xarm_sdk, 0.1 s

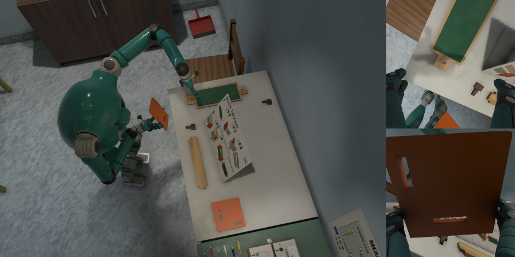R 356 73 124, 83 36 42, 13 -86 49, 126, tips 0 -88 137, 12 86 139, -12 86 139. L 507 246 156, 12 4 -99, 68 -73 5, 126, tips 0 88 137, 12 -87 139, -12 -87 139. Base. Camera 743 -775 1827, -10 42 -90, 99 12 -6
right.set_servo_cartesian([355.6, 73.4, 123.6, 49.5, -49.7, 146.6])
right.set_gripper_position(850)
right.move_thumb(0.0, -88.5, 136.9)
right.move_index(11.5, 86.2, 139.0)
right.move_middle(-11.5, 86.1, 139.0)
left.set_servo_cartesian([506.6, 246.0, 156.0, 177.1, -6.6, 43.4])
left.set_gripper_position(850)
left.move_thumb(0.0, 88.2, 137.4)
left.move_index(11.5, -86.9, 139.0)
left.move_middle(-11.5, -86.9, 139.0)
base.move(0.0, 0.0, 0.0)

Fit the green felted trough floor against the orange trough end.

right.set_servo_cartesian([367.4, 102.3, 134.0, 54.5, -62.8, 148.5])
right.move_thumb(0.0, -62.6, 147.8)
right.move_index(11.5, 65.0, 147.9)
right.move_middle(-11.5, 65.1, 147.5)
left.set_servo_cartesian([509.5, 262.0, 141.2, 174.2, -12.7, 35.8])
left.move_thumb(0.0, 87.7, 137.3)
left.move_index(11.5, -87.2, 138.9)
left.move_middle(-11.5, -87.2, 138.8)
base.move(0.2, -0.1, 0.0)
